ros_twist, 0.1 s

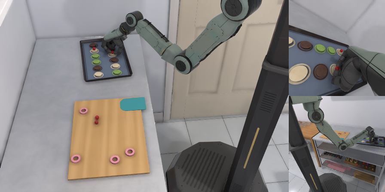R 718 -84 810, 2 0 -100, 100 9 3, 4, tips 22 38 129, 24 71 131, 8 52 85, -13 49 76. Base. Camera -112 1126 1796, 35 -66 -67, -89 -46 0

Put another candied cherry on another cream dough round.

twist: {linear: {x: 0.000, y: 0.000, z: 0.000}, angular: {x: 0.00, y: 0.00, z: 0.00}}
gripper: {position: 0.006}
thumb: {thumb_x: 0.000, thumb_y: 0.000, thumb_z: 0.000}
index: {index_x: 0.000, index_y: 0.000, index_z: 0.000}
middle: {middle_x: 0.000, middle_y: 0.000, middle_z: 0.000}
ring: {ring_x: 0.000, ring_y: 0.000, ring_z: 0.000}
cmd_vel: {linear: {x: 0.000, y: 0.000}, angular: {z: 0.00}}
